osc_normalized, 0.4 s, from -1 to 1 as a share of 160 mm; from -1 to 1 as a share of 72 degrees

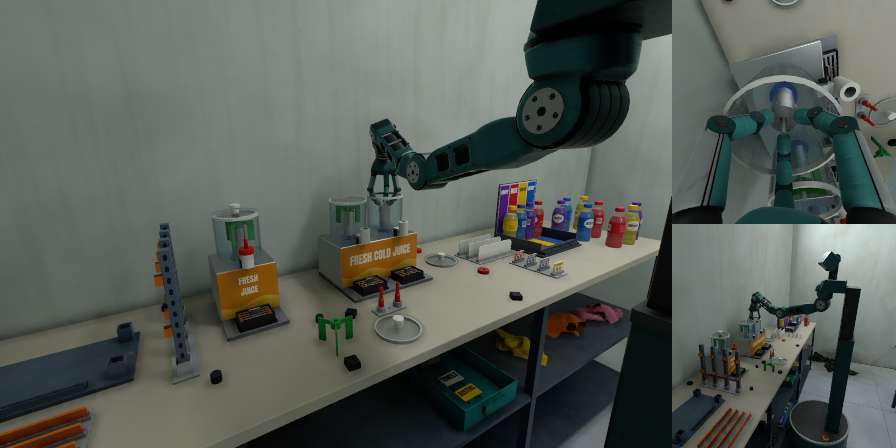R 692 -126 259, 0 0 -100, -72 70 0, 29, tips 0 -22 152, 19 11 152, -20 11 152. Base. Camera -184 528 452, 86 -45 -24, -47 -88 -4

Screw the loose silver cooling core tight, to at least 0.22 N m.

[-0.001, 0.000, -0.006, 0.000, 0.000, 0.234, 0.44, 0.000, -0.044, -0.001, 0.041, 0.019, 0.001, -0.040, 0.019, 0.001, 0.000, 0.000, 0.000]
